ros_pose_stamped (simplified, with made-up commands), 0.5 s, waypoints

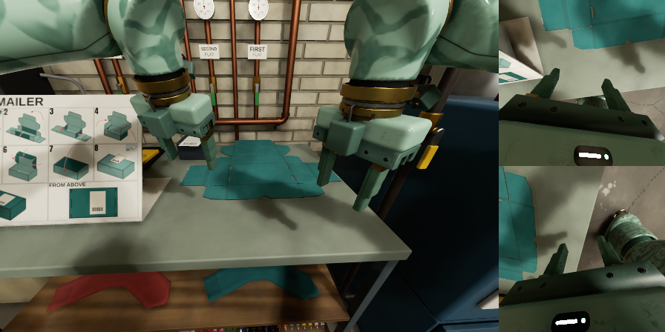R 511 -119 995, 5 -1 -100, -83 -56 -4, 56. L 567 147 1013, 29 1 -96, -23 -97 -8, 80. Base. Head 5 28. Camera 283 8 1153, 88 8 -47, 9 -100 0
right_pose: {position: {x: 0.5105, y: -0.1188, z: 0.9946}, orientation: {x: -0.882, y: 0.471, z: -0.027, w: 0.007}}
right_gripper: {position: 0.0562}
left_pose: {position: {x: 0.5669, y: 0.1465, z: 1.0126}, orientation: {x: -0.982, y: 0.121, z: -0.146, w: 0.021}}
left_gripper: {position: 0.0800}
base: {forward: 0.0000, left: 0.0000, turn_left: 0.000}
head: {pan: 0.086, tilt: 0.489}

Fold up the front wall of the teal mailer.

right_pose: {position: {x: 0.5217, y: -0.0449, z: 0.9129}, orientation: {x: -0.713, y: 0.701, z: -0.001, w: 0.002}}
right_gripper: {position: 0.0009}
left_pose: {position: {x: 0.6819, y: 0.1096, z: 0.9557}, orientation: {x: -0.971, y: 0.033, z: -0.236, w: 0.021}}
base: {forward: -0.0003, left: 0.0000, turn_left: 0.000}
